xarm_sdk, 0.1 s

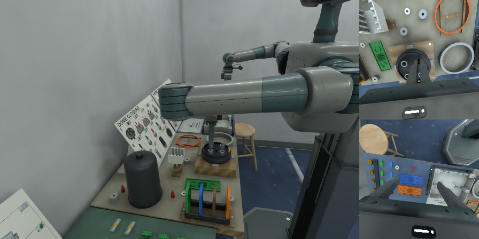R 351 -604 169, 0 0 -100, 0 100 0, 128. L 419 -30 110, 0 0 -100, 0 -100 0, 6. Base. Camera 373 785 601, 22 -88 -41, -97 -22 -4
right.set_servo_cartesian([351.2, -604.4, 169.3, 180.0, -0.1, 179.9])
right.set_gripper_position(850)
left.set_servo_cartesian([419.4, -29.8, 109.9, -180.0, 0.1, -0.2])
left.set_gripper_position(42)
base.move(0.0, 0.0, 0.0)

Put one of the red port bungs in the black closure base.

right.set_servo_cartesian([351.5, -604.5, 169.1, 180.0, 0.0, 180.0])
left.set_servo_cartesian([420.1, -29.7, 109.1, -179.9, 0.2, -0.2])
left.set_gripper_position(109)
base.move(0.0, 0.1, 0.0)
